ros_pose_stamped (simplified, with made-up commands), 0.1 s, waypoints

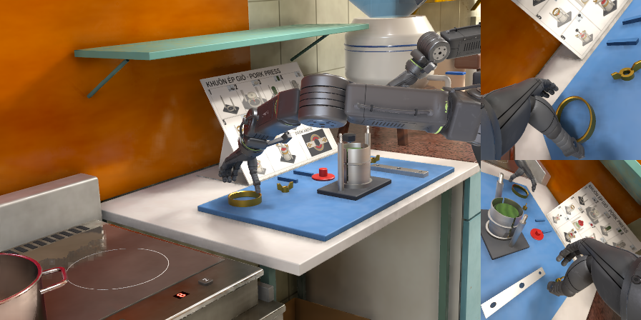R 476 -197 186, 0 0 -100, 91 41 0, 39, tips 12 13 104, 20 65 105, 5 65 105, -8 34 55, -18 33 50. L 659 246 59, 3 0 -100, -96 28 -3, 81, tips 13 18 99, 18 -97 99, 4 -97 101, -10 -98 98, -24 -95 80. Base. Camera -406 1464 533, 64 -73 -24, -76 -65 -5
right_pose: {position: {x: 0.4760, y: -0.1966, z: 0.1856}, orientation: {x: -0.543, y: -0.840, z: 0.001, w: 0.000}}
right_gripper: {position: 0.0391}
right_thumb: {thumb_x: 0.0124, thumb_y: 0.0135, thumb_z: 0.1041}
right_index: {index_x: 0.0199, index_y: 0.0653, index_z: 0.1050}
right_middle: {middle_x: 0.0052, middle_y: 0.0652, middle_z: 0.1052}
right_ring: {ring_x: -0.0085, ring_y: 0.0341, ring_z: 0.0553}
right_little: {little_x: -0.0180, little_y: 0.0330, little_z: 0.0499}
left_pose: {position: {x: 0.6590, y: 0.2460, z: 0.0585}, orientation: {x: -0.601, y: 0.799, z: -0.012, w: 0.013}}
left_gripper: {position: 0.0806}
left_thumb: {thumb_x: 0.0128, thumb_y: 0.0185, thumb_z: 0.0993}
left_index: {index_x: 0.0176, index_y: -0.0966, index_z: 0.0991}
left_middle: {middle_x: 0.0038, middle_y: -0.0975, middle_z: 0.1007}
left_ring: {ring_x: -0.0104, ring_y: -0.0980, ring_z: 0.0978}
left_little: {little_x: -0.0238, little_y: -0.0954, little_z: 0.0801}
base: {forward: 0.0000, left: 0.0000, turn_left: 0.000}

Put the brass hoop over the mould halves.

right_pose: {position: {x: 0.4760, y: -0.1966, z: 0.1855}, orientation: {x: -0.545, y: -0.838, z: -0.001, w: -0.001}}
right_gripper: {position: 0.0390}
right_thumb: {thumb_x: 0.0126, thumb_y: 0.0127, thumb_z: 0.1041}
right_index: {index_x: 0.0199, index_y: 0.0644, index_z: 0.1050}
right_ring: {ring_x: -0.0085, ring_y: 0.0341, ring_z: 0.0550}
right_little: {little_x: -0.0174, little_y: 0.0332, little_z: 0.0492}
left_pose: {position: {x: 0.6583, y: 0.2456, z: 0.0453}, orientation: {x: -0.601, y: 0.799, z: -0.012, w: 0.012}}
left_thumb: {thumb_x: 0.0129, thumb_y: 0.0183, thumb_z: 0.0994}
left_index: {index_x: 0.0183, index_y: -0.0975, index_z: 0.0997}
left_middle: {middle_x: 0.0038, middle_y: -0.0988, middle_z: 0.1001}
left_ring: {ring_x: -0.0104, ring_y: -0.0979, ring_z: 0.0978}
left_little: {little_x: -0.0241, little_y: -0.0949, little_z: 0.0807}
base: {forward: 0.0000, left: -0.0001, turn_left: 0.000}
